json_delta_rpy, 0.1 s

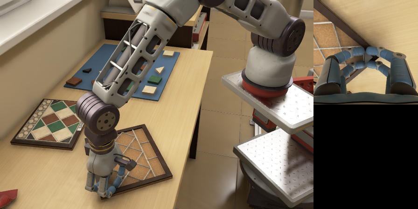R 957 114 12, 0 0 -100, 81 59 0, 3, tips 18 -10 131, 18 9 131, -18 9 130, -18 -9 130. Base. Camera 1085 645 670, -37 -72 -59, -89 46 0

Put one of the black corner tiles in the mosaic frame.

{"arm": {"position": {"x": -0.6, "y": -1.0, "z": 6.0}, "grip": 0.03}}
